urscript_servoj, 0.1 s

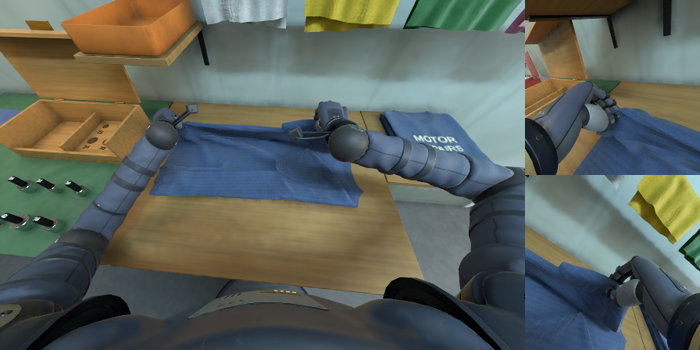R joints 64 53 -71 131 9 -87 80, 559 -198 935, 53 -8 -85, 84 -12 53, 0, tips 16 42 122, 21 58 125, 4 57 124, -13 54 122, -28 55 109. L joints 34 34 -32 106 -3 -75 79, 659 270 873, 55 -8 -83, -68 -61 -40, 0, tips 16 -43 123, 22 -56 125, 4 -56 125, -12 -52 122, -28 -54 109. Torso joints 590. Base. Head -3 54. Camera 123 -4 1291, 58 -3 -81, -5 -100 0
servoj([1.1207, 0.9183, -1.2363, 2.2842, 0.1520, -1.5130, 1.3886]) # right
rq_move(254) # right
set_thumb([0.016, 0.042, 0.122]) # right
set_index([0.021, 0.058, 0.125]) # right
set_middle([0.004, 0.057, 0.124]) # right
set_ring([-0.013, 0.054, 0.122]) # right
set_little([-0.028, 0.055, 0.109]) # right
servoj([0.5982, 0.6015, -0.5528, 1.8543, -0.0598, -1.3173, 1.3827]) # left
rq_move(255) # left
set_thumb([0.016, -0.043, 0.123]) # left
set_index([0.022, -0.056, 0.125]) # left
set_middle([0.004, -0.056, 0.125]) # left
set_ring([-0.012, -0.052, 0.122]) # left
set_little([-0.028, -0.054, 0.109]) # left
set_torso([0.590])
set_base([0.000, 0.000, 0.0000])
set_head([-0.0493, 0.9512])

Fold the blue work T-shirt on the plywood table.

servoj([1.0861, 0.9366, -1.2886, 2.3675, 0.0682, -1.5634, 1.4459]) # right
rq_move(255) # right
set_thumb([0.017, 0.049, 0.119]) # right
set_index([0.020, 0.051, 0.123]) # right
set_middle([0.004, 0.056, 0.124]) # right
set_ring([-0.013, 0.053, 0.122]) # right
servoj([0.5531, 0.6184, -0.5406, 1.8891, -0.0846, -1.2945, 1.4144]) # left
set_thumb([0.017, -0.051, 0.120]) # left
set_index([0.021, -0.048, 0.122]) # left
set_middle([0.004, -0.055, 0.124]) # left
set_little([-0.027, -0.054, 0.109]) # left
set_base([0.000, 0.000, 0.0003])
set_head([-0.0479, 0.9507])
